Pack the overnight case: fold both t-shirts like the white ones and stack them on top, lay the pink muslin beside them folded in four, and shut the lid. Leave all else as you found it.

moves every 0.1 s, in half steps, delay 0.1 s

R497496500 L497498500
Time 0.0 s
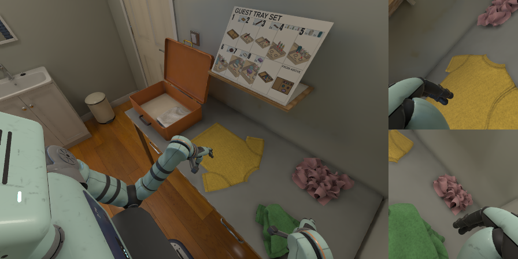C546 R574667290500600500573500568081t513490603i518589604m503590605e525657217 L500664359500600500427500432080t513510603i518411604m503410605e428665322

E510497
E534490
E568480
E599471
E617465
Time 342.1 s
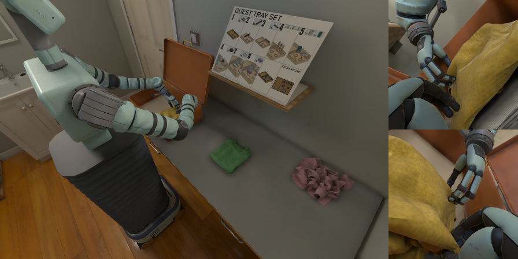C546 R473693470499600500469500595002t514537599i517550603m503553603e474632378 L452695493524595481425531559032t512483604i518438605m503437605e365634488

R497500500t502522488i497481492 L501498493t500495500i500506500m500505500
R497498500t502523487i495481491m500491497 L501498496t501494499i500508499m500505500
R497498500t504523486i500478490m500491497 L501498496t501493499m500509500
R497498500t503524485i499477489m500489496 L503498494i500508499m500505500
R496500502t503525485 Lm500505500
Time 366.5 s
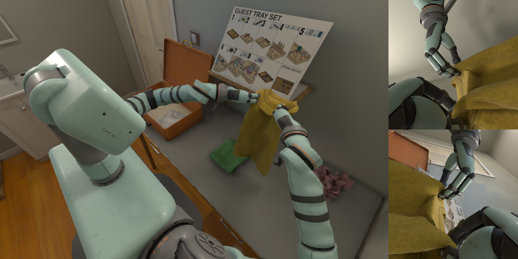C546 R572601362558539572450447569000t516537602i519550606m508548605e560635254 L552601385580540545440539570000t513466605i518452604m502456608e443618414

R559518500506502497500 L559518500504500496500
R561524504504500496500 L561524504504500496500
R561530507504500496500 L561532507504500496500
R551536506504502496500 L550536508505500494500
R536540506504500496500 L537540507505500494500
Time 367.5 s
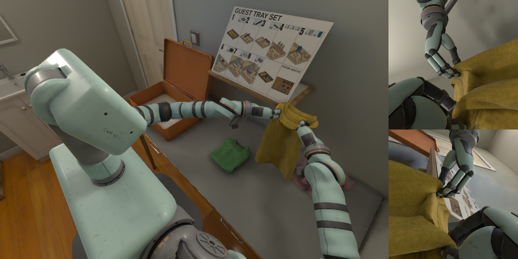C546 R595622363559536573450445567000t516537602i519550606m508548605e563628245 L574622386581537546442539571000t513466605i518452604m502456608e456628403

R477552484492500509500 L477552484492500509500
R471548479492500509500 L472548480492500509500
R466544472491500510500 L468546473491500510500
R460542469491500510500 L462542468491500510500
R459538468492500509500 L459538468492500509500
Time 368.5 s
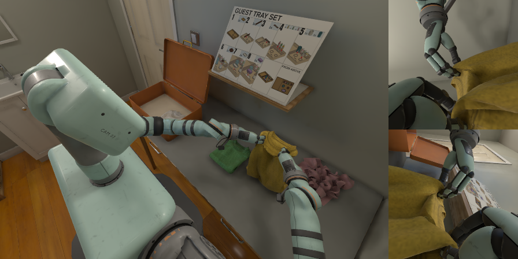C546 R581645351552553567458448574000t516537602i519550606m508548605e551642235 L560645374574554540435539565000t513466605i518452604m502456608e446643397

L497496503
hold
hold
hold
hold
hold
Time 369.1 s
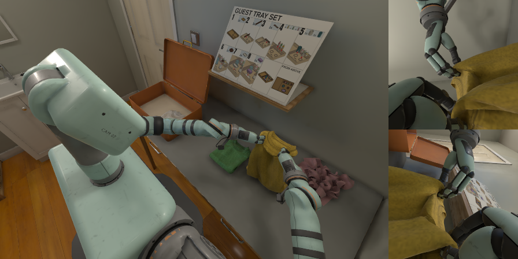C546 R581645351552553567458448574000t516537602i519550606m508548605e551642235 L560645374574555540435539566000t513466605i518452604m502456608e446643397

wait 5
R488504492499500501500 L487506493499500501500
R478514483497500503500 L477516484497500503500
R468522476496500504500 L468524476495500506500
R462530471493500507500 L462528471493500507500
R460532466493500507500 L460532469493500507500
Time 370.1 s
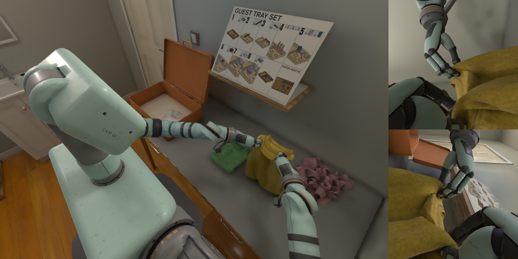C546 R577649348551556566459448575000t516537602i519550606m508548605e548644232 L557649371572557539434539565000t513466605i518452604m502456608e443646396

R460532466493500507500 L460534469493500507500t505462477i498519490m503519489
R460534469493500507500 L460534469493500507500t504465480i498517492m502518490
R460534469493500507500e468512473 L460534469493500507500t505462477i498519490m503519489
R460534466493498507500e469510472 L460534469492500506500t506459473i497521488m503521487
R460534466490498508500e470506470 L460534469493500507500t505461476i496519490m502520488
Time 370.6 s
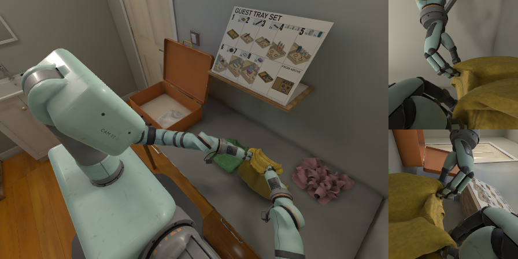C546 R567659339547563562463451579000t516537602i519550606m508548605e539647224 L546659362568565535432538562000t514466605i520453604m503455608e436653391

R462534468490500508500e472502472 L462532468493500507500t504468483i498515493m502517491
R462534468493500507500e472500472 L462532468493500507500t502475488i498510495m502515492
R463534466493500507500 L462534468493500507500t503472487i498512495
R463534466492500509500 L463534469492500509500t502478490i498508496m501513493
R463534469492500509500 L463534469492500509500t502476489i499510496m502514493
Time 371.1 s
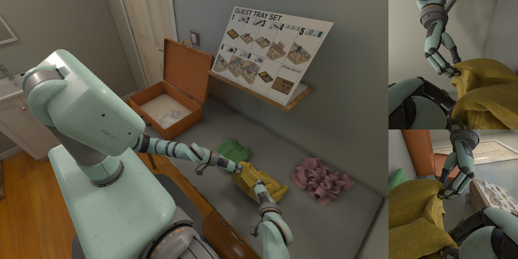C546 R556670330542571557466454582000t516537602i519550606m508548605e530648215 L536670353563571530429538560000t513466605i518452604m502456608e427660384

R463534469492500509500 L462536468492500509500t503472487i499513495m501516492
R462534468492500509500 L460536469493500507500t502468483i499515493m499517490
R462534468492500509500 L460534469493500507500t502475488i499511495m500515492
R462536468492500509500 L462534468492500509500t502476489i499510496m502514493
R463536466492500509500 L463534469492500509500
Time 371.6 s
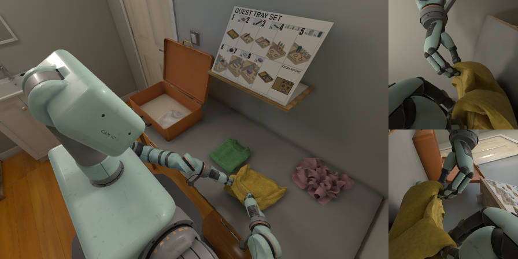C546 R546680321535578552470457585000t516537602i519550605m508548605e523647208 L526680344558578525426536557000t513466605i517452604m503456608e419665378

R465534468492500509500 L463536469492500509500t503472487i500513495m501515492
R468532470493500507500 L465534470493500510500t502478490i500509496m502513493
R472526477493500505500 L472526477495500509500t503474488i500512495m502514492
R479518484493500505500 L479516484496500504500t503470485i500514494m502516491
R490508491497500503500 L488508492t504467481i500517492m502517490
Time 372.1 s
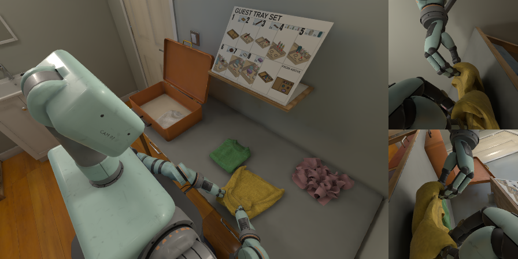C546 R537690312530583547473461588000t516537602i519550605m508548605e517645203 L517690335551584519423534555000t513466605i517451604m502456608e412667371

Lt504468483i499516493
Lt502475488i500511495m501514492
Lt503474488i503511496
R499496501 Lt503471485i503514494m501516491
Lt503467482i501517493m501517490
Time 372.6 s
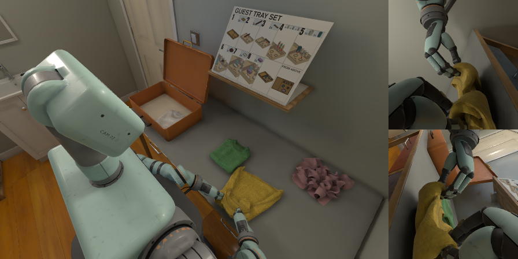C546 R536691311529584546473461588000t516537602i519550605m508548605e517644202 L516692334550584518423534555000t514466605i515452604m504456608e410668370

Lt502474488i500512495m501515492
Lt501478491i500509497m501513493
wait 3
Lt500478490i499510496
hold
hold
B497500500
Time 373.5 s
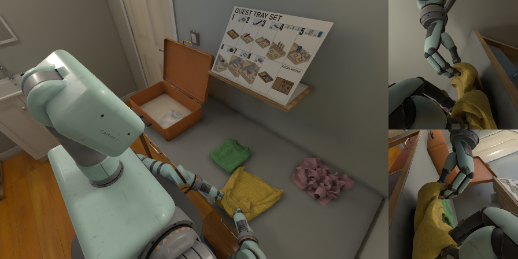C546 R536691311529584546473461588000t516537602i519550605m508548605e517644202 L516691334550584518423534555000t515466605i518451605m501457608e410668370

B486500500
B473500500
B465500500
B467500500
B480500500
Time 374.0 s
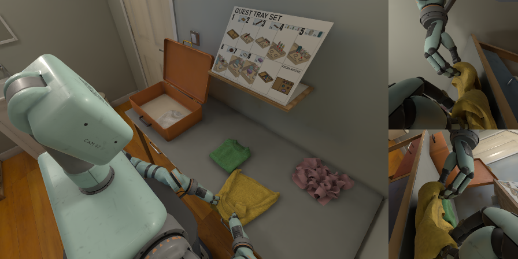C546 R529692305528584545473461588000t516537602i519550605m508548605e509644195 L509692328550585518423534555000t515466605i517451605m501457608e403668363

hold
hold
Lt501476489i499511495m503513493
Lt500478490i500510496m503512494
Li500510496
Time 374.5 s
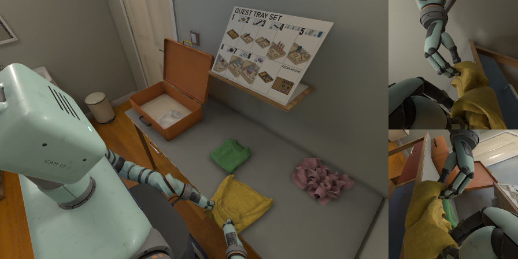C546 R526692302528585545473462588000t516537602i519550605m508548605e506645193 L506692325550585518423534554000t515466605i517451605m502457608e400668361

hold
hold
hold
hold
hold
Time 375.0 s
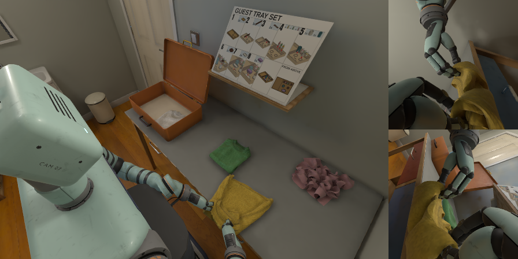C546 R525691301529584546473461588000t516537602i519550605m508548605e506644192 L504691324550584519423534555000t515466605i518451605m501457607e399668360

hold
R497494500 L497494500
R505482507500502497500 L505482507503502497500
R516468515501504496500 L513468515506504497500
R525454523503506494500 L524456524508504497500
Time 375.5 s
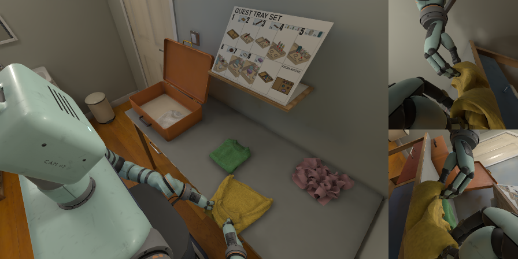C546 R526689302530584545474462588000t516537602i519549605m508548605e505646193 L506689325551584519424534556000t515466605i518451605m501457607e402667363

R531444528501508493500 L532444530511506494500
R534438531501510493500 L532438530511506494500
R534436531502510491500 L531436531511506494500
R534438528502508491500 L531436531511506494500
R532438530504508490500 L532438530511506491500
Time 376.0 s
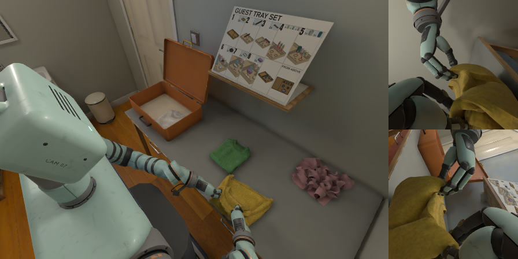C546 R535674310539581544478462590000t516537602i519549605m508548605e506652201 L515674333557579524429531563000t515466605i518451605m501457607e413661374

R532438530507506490500e519518536 L532438530512504490500t501474488i499513495m504513493
R534436528509502487500e525510531 L531438528512502487500t501470485i499515494m504514492
R532438527511500485500 L531438528512500487500t502467482i499517492m504515491
R531438526514500485500 L531438528512500487500t503464478i499520490m504516490
R531436526514500485500 L531436528512500487500t503461475i499522489m503518489
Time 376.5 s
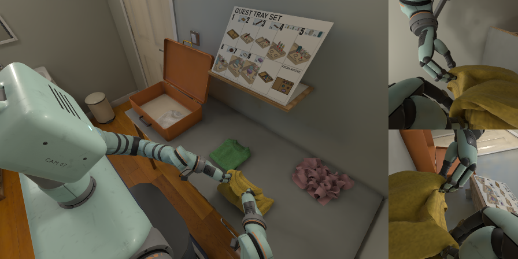C546 R544659317548574548476458588000t516537602i519549605m508548605e512655209 L524659340564570530434531568000t515465605i518451605m502457608e421655380

R532438527512500487500 L531438528511498485500t503460473i499523488m503519488
R532438527512500487500 L532440527511498485500
R532438527512500487500 L532440527512500487500
R534440528514500485500 L534440528514500485500
R535440530512500484500e531496537 L534440531514500485500
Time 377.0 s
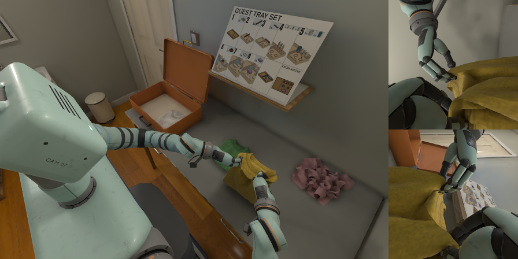C546 R554642325556561556471452582000t516537602i519550605m508548605e523653216 L533642348572558538437531572000t516465605i516451604m503457608e430648385

R535438530511500483500e536492538 L534436531514500485500
R534434531511498483500e543482534 L534434531512500484500
R535432530511498483500 L534432531512500484500
R535430530509498481500 L535430532514500485500
R537432531510498480500 L537434534514500485500
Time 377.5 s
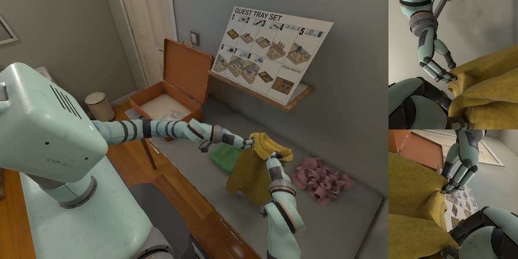C546 R565625334563546562462449577000t516537602i519550606m508548605e534649226 L544625357579543543442531575000t516465605i516451604m503457608e438637391

R538438532510498480500 L536438535512498484500
R540450534509498481500 L537448537513498482500
R541460535509498481500 L540462536515500484500
R544476538508496480500 L543478539514500485500i500523488
R546490539506496481500 L546490542512500487500
